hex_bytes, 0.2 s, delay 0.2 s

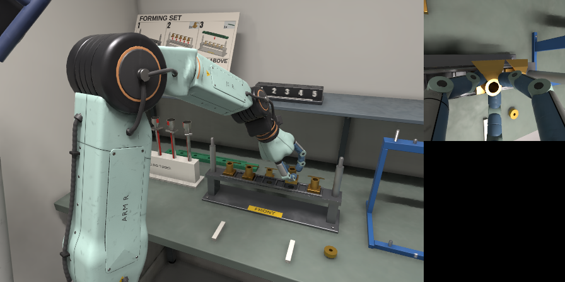R 211 419 688, 53 83 19, 58 -19 -79, 17, tips 0 -19 146, 11 7 146, -15 9 144. Base. Camera 558, -1 42 91, 100 3 0

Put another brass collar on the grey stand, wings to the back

7EE7F882382C7C8811FC1800800800800800800800800800800800800
